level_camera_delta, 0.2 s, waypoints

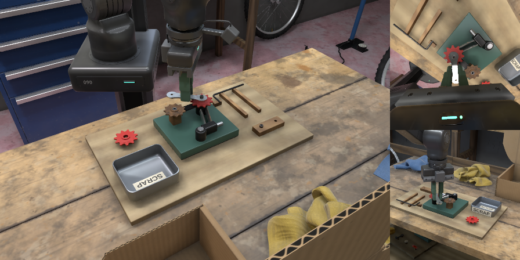R -20 412 605, 0 100 0, -19 0 -98, 13. Camera 491, 0 65 76, 100 0 0

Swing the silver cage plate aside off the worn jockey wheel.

R502500505500519500487
